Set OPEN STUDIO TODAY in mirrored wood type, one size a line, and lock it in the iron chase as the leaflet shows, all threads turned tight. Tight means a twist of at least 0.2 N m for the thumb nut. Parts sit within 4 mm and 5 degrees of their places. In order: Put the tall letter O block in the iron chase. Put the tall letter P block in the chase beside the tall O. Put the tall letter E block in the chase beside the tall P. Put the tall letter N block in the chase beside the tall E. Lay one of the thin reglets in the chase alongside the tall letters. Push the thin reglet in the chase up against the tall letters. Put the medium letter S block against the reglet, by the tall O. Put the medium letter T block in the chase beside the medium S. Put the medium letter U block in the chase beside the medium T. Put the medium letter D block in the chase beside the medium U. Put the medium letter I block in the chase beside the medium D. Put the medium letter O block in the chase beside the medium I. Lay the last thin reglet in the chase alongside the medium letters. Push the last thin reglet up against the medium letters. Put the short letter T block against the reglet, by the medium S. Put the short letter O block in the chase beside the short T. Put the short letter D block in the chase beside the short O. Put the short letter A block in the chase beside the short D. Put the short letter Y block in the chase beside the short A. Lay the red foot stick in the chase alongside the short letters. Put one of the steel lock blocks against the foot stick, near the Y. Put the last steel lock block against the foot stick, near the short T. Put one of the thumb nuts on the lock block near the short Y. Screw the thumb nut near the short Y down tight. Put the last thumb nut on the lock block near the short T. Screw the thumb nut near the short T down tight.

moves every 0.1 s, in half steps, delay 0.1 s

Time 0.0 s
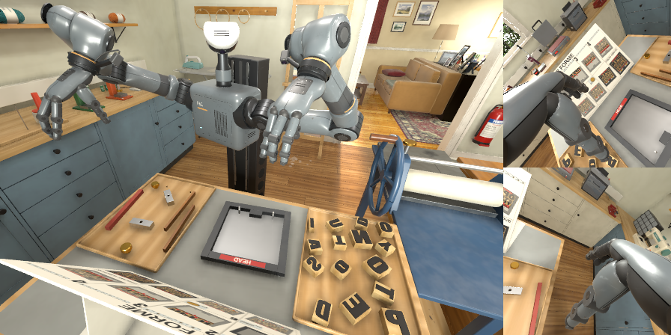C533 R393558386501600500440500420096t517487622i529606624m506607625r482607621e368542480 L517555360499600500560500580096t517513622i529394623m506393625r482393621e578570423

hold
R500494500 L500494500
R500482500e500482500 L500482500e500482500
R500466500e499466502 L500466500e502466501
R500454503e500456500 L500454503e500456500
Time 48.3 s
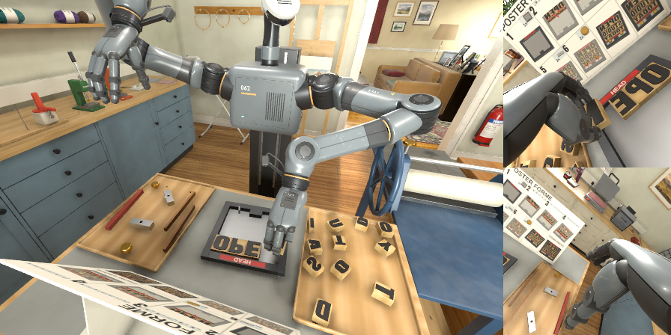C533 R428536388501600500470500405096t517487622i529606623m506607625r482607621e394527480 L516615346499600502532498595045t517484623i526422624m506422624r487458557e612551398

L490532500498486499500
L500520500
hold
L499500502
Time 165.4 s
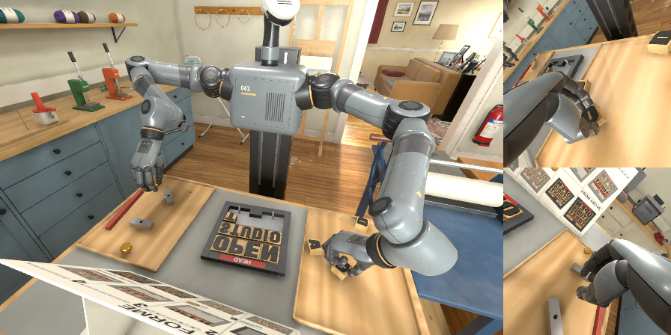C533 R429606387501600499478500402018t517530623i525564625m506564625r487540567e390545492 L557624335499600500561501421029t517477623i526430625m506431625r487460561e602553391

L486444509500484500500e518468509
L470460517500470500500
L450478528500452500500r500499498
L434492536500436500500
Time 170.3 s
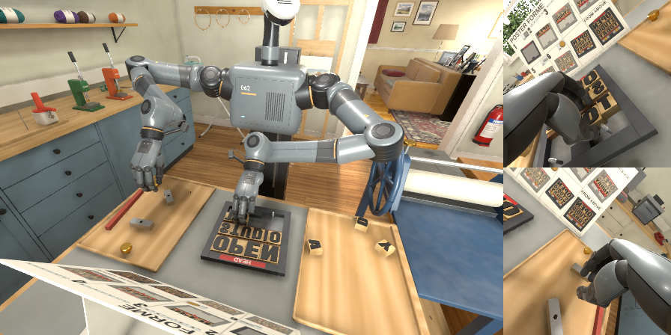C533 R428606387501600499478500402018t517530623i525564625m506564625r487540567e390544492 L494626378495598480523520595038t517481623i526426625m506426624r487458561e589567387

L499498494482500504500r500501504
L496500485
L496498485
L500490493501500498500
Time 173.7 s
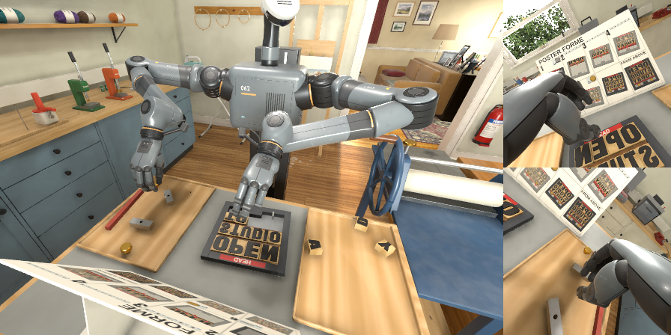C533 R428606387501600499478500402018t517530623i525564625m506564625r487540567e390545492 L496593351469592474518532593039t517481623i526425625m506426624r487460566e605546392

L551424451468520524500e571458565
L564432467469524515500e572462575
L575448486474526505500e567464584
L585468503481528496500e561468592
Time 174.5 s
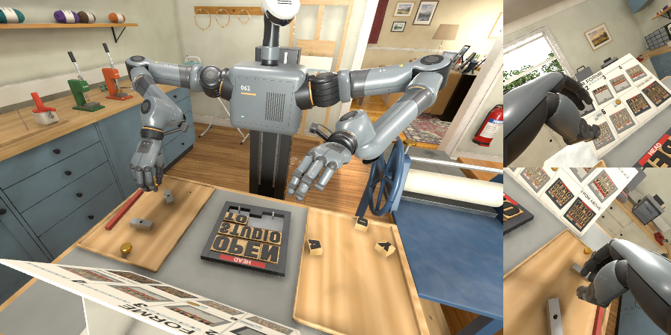C533 R429606387501600499478500402018t517530623i525564625m506564625r487540567e390544492 L529577346454581463544557569039t517481623i526425625m506426624r487460566e631531427

L636570545520504465500e526504603
L636574551525500466500e519512599
L638578552528492466500e509514586
L629572555529488467500e505514578
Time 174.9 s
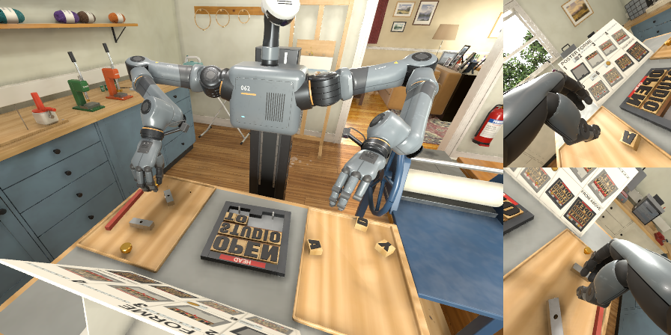C533 R429606388501600499478500402018t517530623i525564625m506564625r487540567e390545492 L558592356475594477557534575039t517481623i526425625m506426624r487460566e636532449

L615564552529486471500e502514568
L599554551527486477500e497514555
L580544544521488481500e496512542
L555530533515490486500e495508526
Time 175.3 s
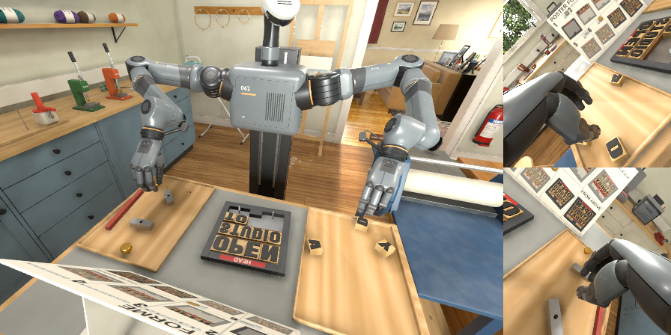C533 R429606387501600499478500402018t517530623i525564625m506564625r487540567e390545492 L580605367493599492554511583039t517481623i526425625m506426624r487460566e637535465

L535518520512494491500e498506513
L516508509
L503502502
hold
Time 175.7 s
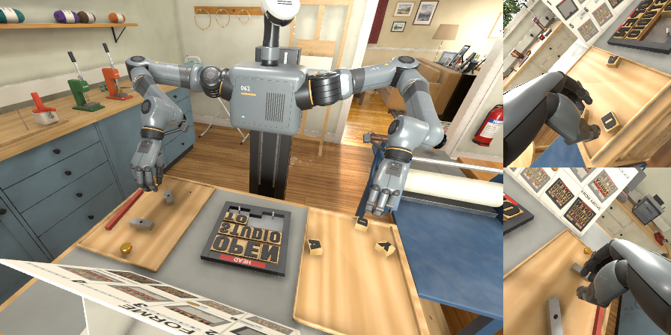C533 R429606387501600499478500402018t517530623i525564625m506564625r487540567e390545492 L588609372500600500550500586039t517481623i526425625m506426624r487460566e636537469

hold
hold
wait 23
L497512500t500502500i500498500m500498500e500490493
L496526502e499480482
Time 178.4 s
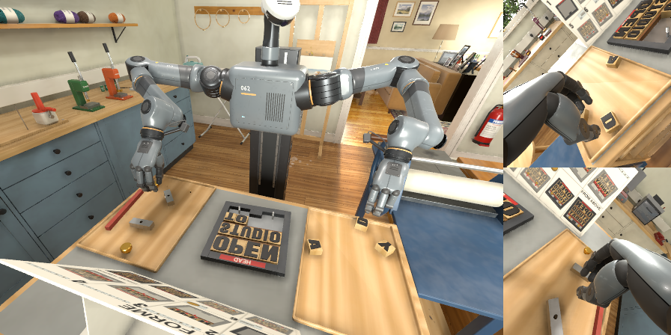C533 R429606387501600499478500402018t517530623i525564625m506564625r487540567e390545492 L588610372500600500551500586039t517481623i526425625m506426624r487460566e636537469

L493540502m500498500e499476472
L493546502e499480467
L493542502e499482467
L496532502500502503500e499486474
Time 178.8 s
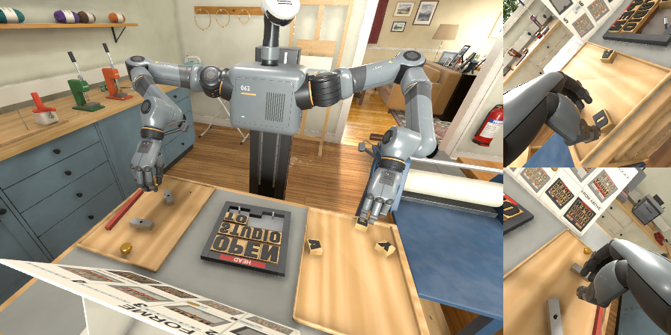C533 R429606387501600499478500402018t517530623i525564625m506564625r487540567e390545492 L587618373500600500550500586043t517483623i526424625m506424624r487460566e636532464

L499518502
L500506500500500500500
hold
hold
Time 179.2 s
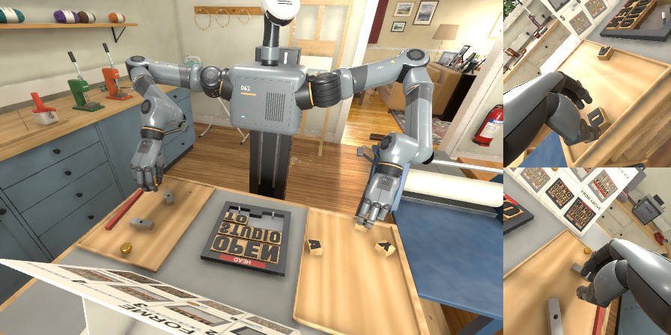C533 R429606387501600499478500402018t517530623i525564625m506564625r487540567e390545492 L587622373499600501551500586043t517483623i526424625m506424624r487460566e636530460

L499508502
L500518500
L502524501e499494482
L502522501e499492482
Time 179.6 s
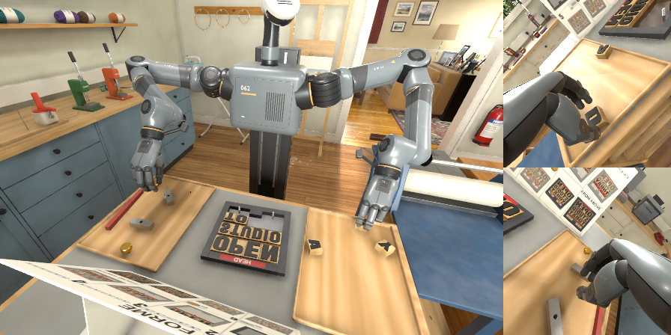C533 R429606388501600499478500402018t517530623i525564625m506564625r487540567e390545492 L586624373499600501551500586043t517483623i526424625m506424624r487460566e636530459

L500512500
L500504500
hold
hold
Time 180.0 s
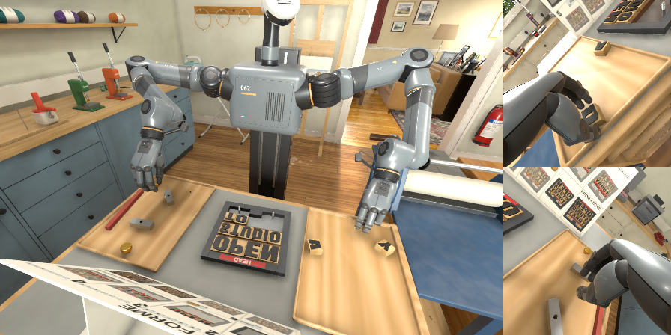C533 R429606387501600499478500402018t517530623i525564625m506564625r487540567e390545492 L587627373499600501551500586043t517483623i526424625m506424624r487460566e636529456

Lt500497500i500503500m500502500
Lt500495500i500505500m500505500
Lt500495500
Lt500496500i500505500m500504500
Lt500501500i500505500m500505500
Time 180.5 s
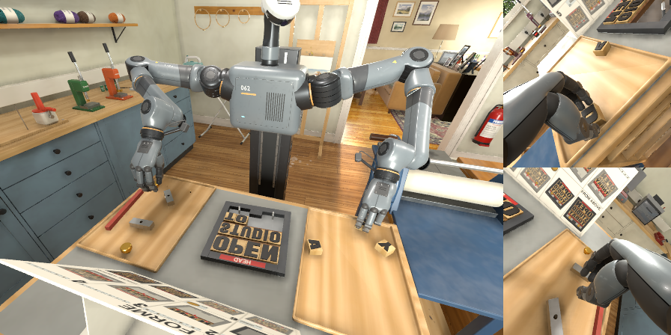C533 R429606387501600499478500402018t517530623i525564625m506564625r487540567e390545492 L587627373499600501551500586035t517479623i526428625m506427624r487460566e636529456

Lt500498500i500501500m500501500
Lt501492499i500502499m500502499r500500498
Lt501486498i500503499m500503499r500500497
L500496500t501487497i500505499m500504498
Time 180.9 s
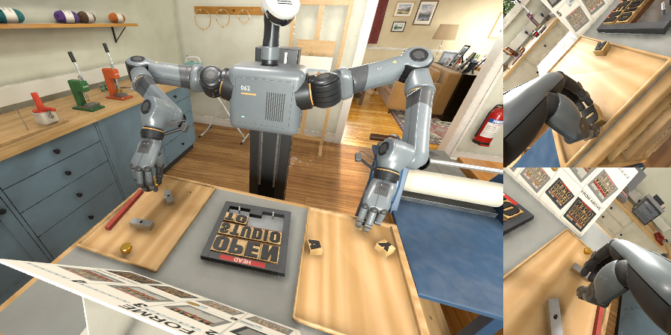C533 R429606387501600499478500402018t517530623i525564625m506564625r487540567e390545492 L587626373499600501551500586033t517478624i526429625m506429624r487460565e636529456

L500482500t501487497i499507499m500507498r500500497
L497464500i499508498r500500497
L493446500500502500500
L484440501500508500500r500500497
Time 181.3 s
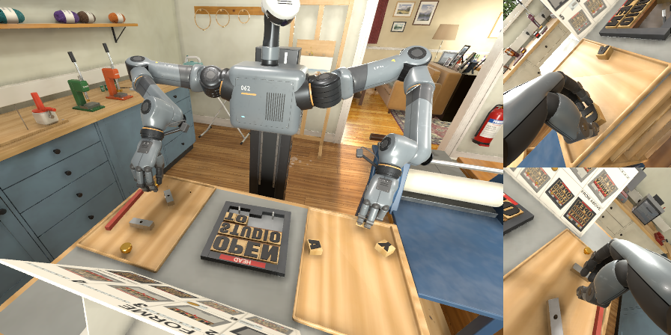C533 R429606387501600500478500402018t517530623i525564625m506564625r487540567e390545492 L586621373499600501551500586031t517477623i526429624m506429624r487460562e636529459

L463454500500516500500
L438474499500526500500
L412490498500540500500i500507499r500499498e506514445
L392498498500548500500e505518422
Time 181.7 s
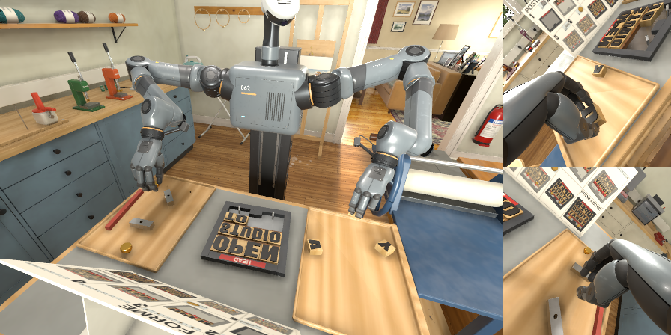C533 R429606388501600499478500402018t517530623i525564625m506564625r487540567e390545492 L576613373499600500564500577031t517477623i526430624m506430624r487459559e635528459

L382500498500552500500
L378500500502554501500r500499499
L377500499502556501500
L377498499499556502500
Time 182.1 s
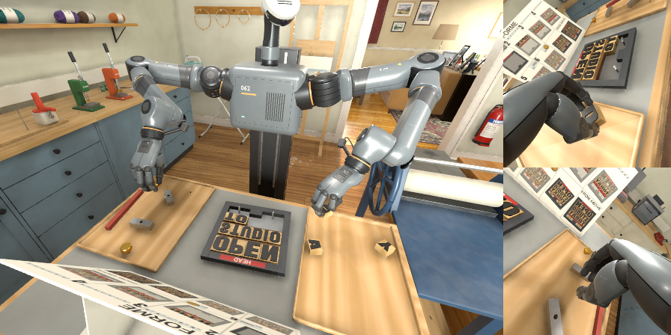C533 R429606387500600499478500402018t517530623i525564625m506564625r487540567e390545492 L551613373500600502589500546031t517477623i526430625m506430624r487458557e635531439

L378498500499554502500
L378500500500554500500
L380500501500552500500e419510391
L388500500499548502500e417514407
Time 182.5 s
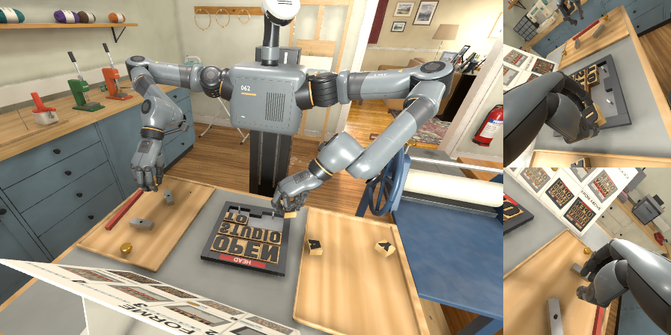C533 R429606387500600499478500402018t517530623i525564625m506564625r487540567e390545492 L525613373500600502600499507031t517477623i526430625m506430624r487458557e624533413

L410508501499540502500
L434520501499530502500
L464530501499518502500
L484532501
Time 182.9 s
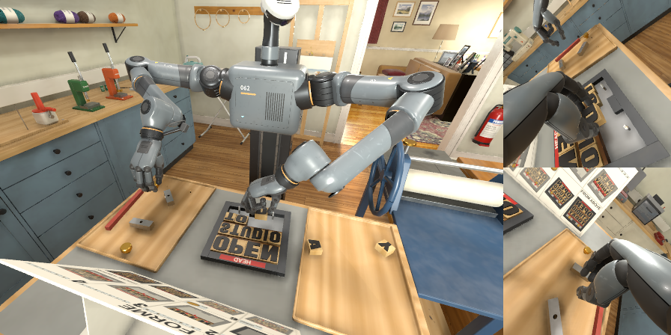C533 R428606387501600499478500402018t517530623i525564625m506564625r487540567e390544492 L508616373500600501598500479031t517477623i526430625m506430624r487458557e608537396

L497522500500502500500
L500508500
hold
hold
L502508501501500508500
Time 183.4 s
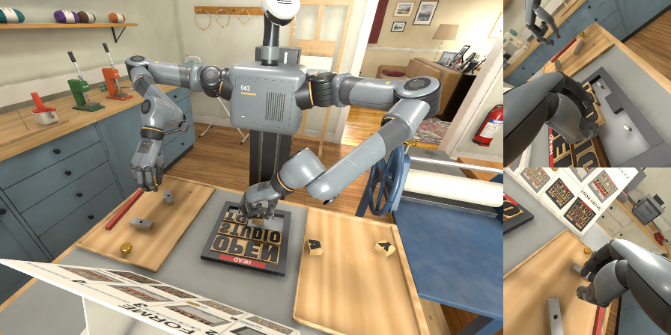C533 R429606387501600499478500402018t517530623i525564625m506564625r487540567e390544492 L507619373500600501597500477031t517477623i526430625m506430624r487458557e605540394

L503518500503500512500
L507524498503500512500
L505522496502500511500
L504520498501500508500
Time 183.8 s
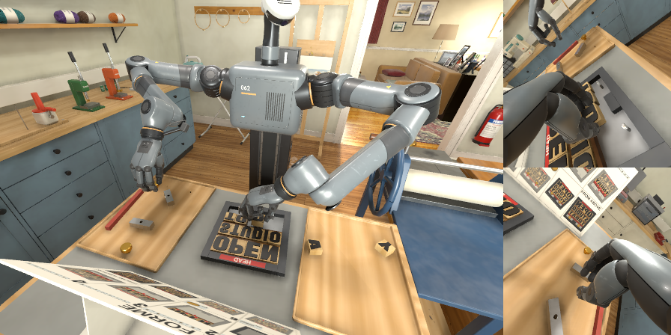C533 R429606387501600499478500402018t517530623i525564625m506564625r487540567e390544492 L507622372493600503597507477031t517477623i526430625m506430624r487458557e608544394

L500514500501500506500
L500508500
hold
hold
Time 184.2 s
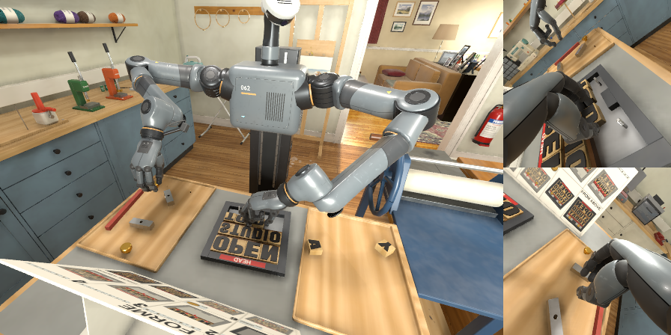C533 R428606387501600499478500402018t517530623i525564625m506564625r487540567e390544492 L507626372489599504597512477031t517477623i526430625m506430624r487458557e609548395

hold
Lt500493499i500503499m500503499
L500498500t501500500i500501500m500501500
Lt500501500i500499500m500499500
Lt500501500i500498500m500498500
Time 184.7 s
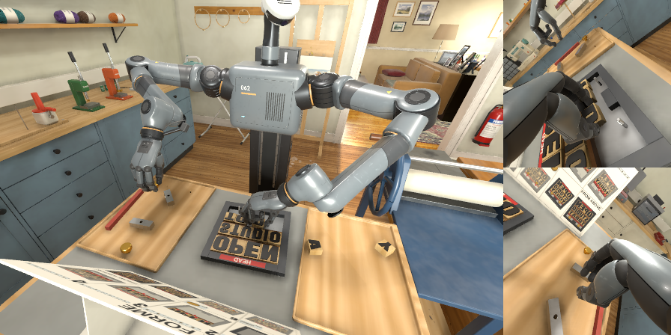C533 R429606387501600499478500402018t517530623i525564625m506564625r487540567e390544492 L507626372489599503597512478033t517479624i526429625m506429624r487458557e609548395

Lt500501500i500497500m500497500
Lt500502500i500497500m500497500
Lr500500501
Lt500502500r500501505
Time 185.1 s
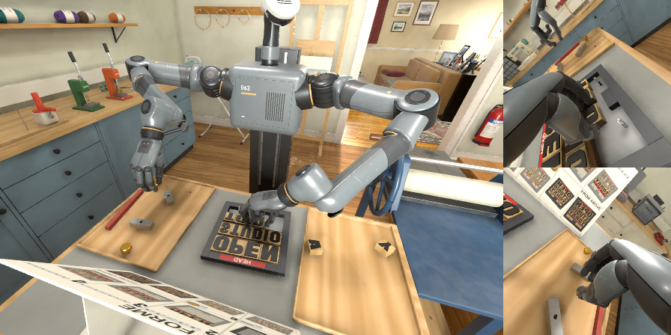C533 R429606387501600499478500402018t517530623i525564625m506564625r487540567e390544492 L507626372489599504597512477038t517480624i526426625m506426624r487458557e609548395

L502498501501500506500i500499500m500499500r500502506
L503496500504500518500r500502506
L506496499505500526500r500501505
L508498499506500529500
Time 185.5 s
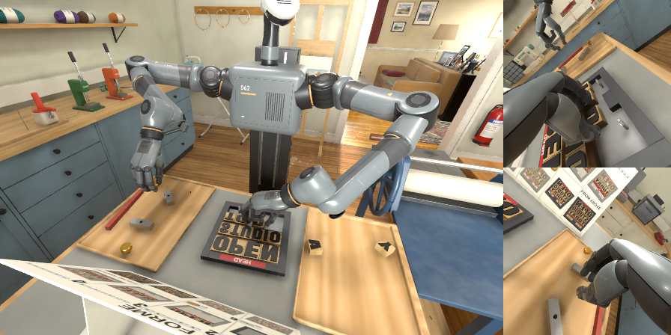C533 R428606387501600499478500402018t517530623i525564625m506564625r487540567e390544492 L507625372480598505595520478041t517482624i526425625m506425624r487460564e611550397

L500498500505500524500
L486500502
L476500505
L474500505502500501500
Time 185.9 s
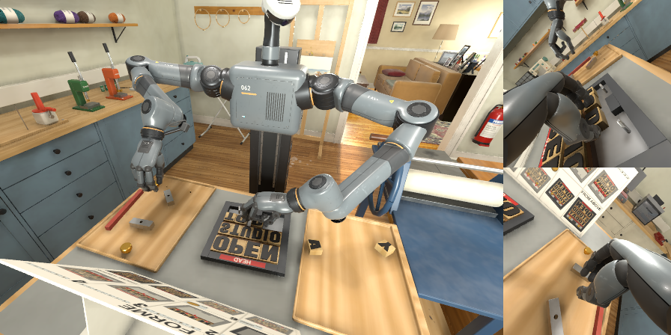C533 R429606387500600499478500402018t517530623i525564625m506564625r487540567e390544492 L505624372468594508592533478041t517482624i526424625m506424624r487460566e615557400

L482496504500500500500
L493490502
L502484501499500494500
L502484501498500489500
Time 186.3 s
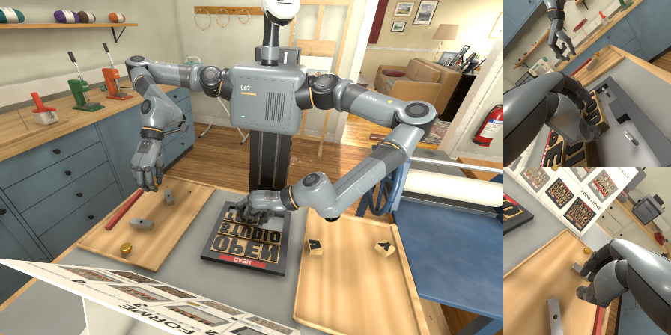C533 R429606387501600499478500402018t517530623i525564625m506564625r487540567e390544492 L502623373468594508592533479041t517482624i526424625m506424624r487460566e613557398

L496480502494500478500
L492476504492502464500
L493474502491500461500
L496480499493500470500
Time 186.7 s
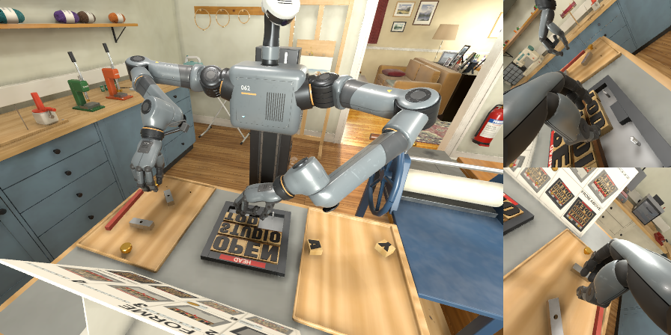C533 R429606387500600499478500402018t517530623i525564625m506564625r487540567e390544491 L502619373488599504596513477041t517482624i526424625m506424624r487460566e608547395

L498486499496500482500
L500494500499500492500
hold
hold
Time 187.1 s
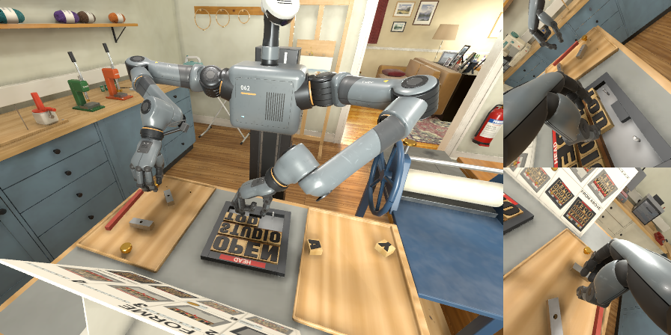C533 R429606388501600499478500402018t517530623i525564625m506564625r487540567e390544492 L503617373500600501597500477041t517482624i526424625m506424624r487460566e603539392

hold
L500484500
L500468500
L500462500
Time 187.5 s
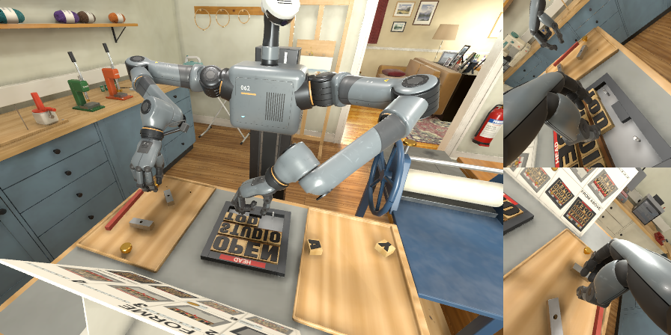C533 R428606387501600499478500402018t517530623i525564625m506564625r487540567e390544492 L503615373500600501597501477041t517482624i526424625m506424624r487460566e603539392

L502466501
L500478500
hold
hold
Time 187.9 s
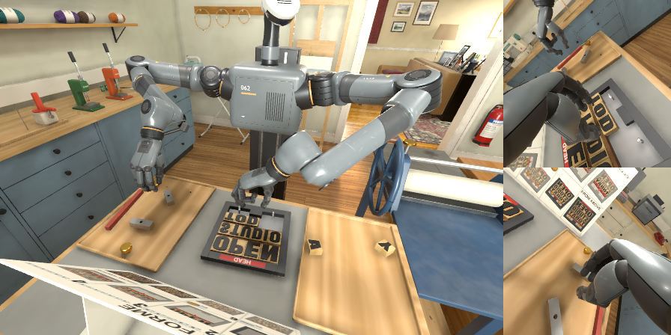C533 R429606388501600499478500402018t517530623i525564625m506564625r487540567e390544492 L503609373500600501597501477041t517482624i526424625m506424624r487460566e604536394

hold
hold
L496498502500498503500
L486490502501496508500
L474480498503492517500e503500502
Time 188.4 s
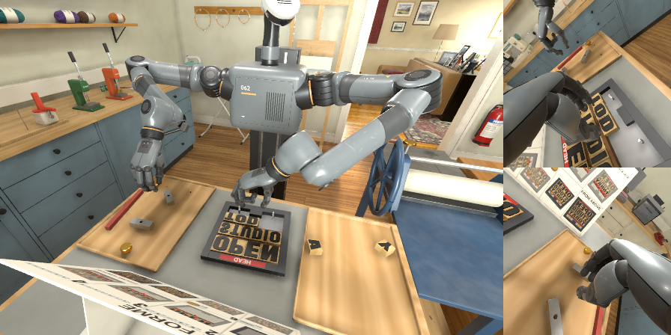C533 R429606387501600499478500402018t517530623i525564625m506564625r487540567e390544492 L502609373499600501597501477041t517482624i526424625m506424624r487460566e604536394

L464470496503486527500
L455460490502478534500
L453448483504470538500
L457438471505464544500e523520512
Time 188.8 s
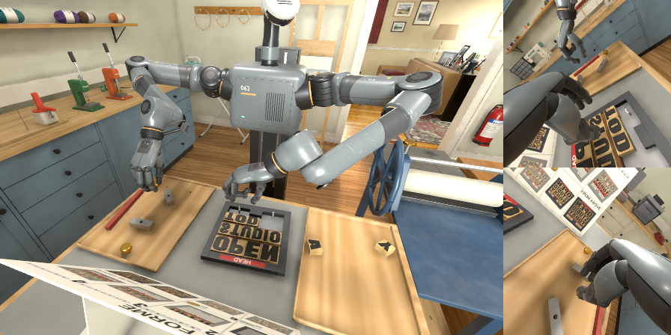C533 R428606387501600499478500402018t517530623i525564625m506564625r487540567e390545492 L494603372481598502597519488041t517482624i526424625m506424624r487460566e606538395

L465434457507456545500e527522515
L481434441506446542500e531528518
L502442427509440539500e531530523
L526454417512434531500e531526523
